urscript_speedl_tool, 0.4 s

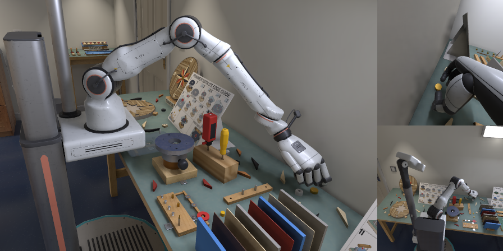R 474 576 824, 37 93 9, 42 -8 -90, 20, tips 24 38 155, 24 96 156, 9 62 105, -14 57 94, -30 55 85. Base. Camera 1434, 2 41 91, 100 -4 0

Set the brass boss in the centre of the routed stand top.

speedl(in_tool([-0.003, 0.020, 0.015, -0.01, 0.00, 0.00]), a=5)
rq_move(218)
set_thumb([0.000, 0.000, 0.000])
set_index([0.000, 0.000, 0.000])
set_middle([0.000, 0.000, 0.000])
set_ring([0.000, 0.000, 0.000])
set_little([0.000, 0.000, 0.000])
set_base([0.000, 0.000, 0.000])
